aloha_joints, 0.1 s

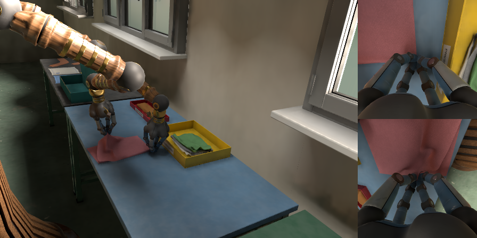R joints 15 63 -116 104 45 -75 -37, 484 94 95, 17 4 -99, -75 65 -10, 0, tips 0 -14 180, 14 0 180, 2 6 182, -9 -3 182. L joints -4 61 -102 47 68 -73 -74, 696 -52 25, 0 21 -98, 71 69 15, 1, tips 0 9 181, 14 2 179, 1 -12 181, -10 -2 184. Torso joints 549. Base. Camera 104 -1315 808, 46 79 -40, 88 -48 6
[-0.073, 1.068, -1.776, 0.817, 1.188, -1.277, -1.300, 0.01, 0.000, 0.009, 0.181, 0.014, 0.002, 0.179, 0.001, -0.012, 0.181, -0.010, -0.002, 0.184, 0.269, 1.093, -2.019, 1.822, 0.793, -1.309, -0.644, 0.00, 0.000, -0.014, 0.180, 0.014, 0.000, 0.180, 0.002, 0.006, 0.182, -0.009, -0.003, 0.182, 0.549, 0.000, 0.000, 0.000]

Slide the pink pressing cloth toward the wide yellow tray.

[-0.074, 1.068, -1.775, 0.816, 1.188, -1.277, -1.300, 0.00, 0.000, 0.001, 0.177, 0.008, 0.000, 0.176, 0.000, 0.000, 0.176, 0.004, 0.000, 0.178, 0.254, 1.077, -2.009, 1.796, 0.804, -1.301, -0.647, 0.00, 0.000, -0.002, 0.174, -0.003, 0.000, 0.170, 0.000, -0.012, 0.172, 0.010, 0.000, 0.170, 0.549, 0.000, 0.000, 0.000]
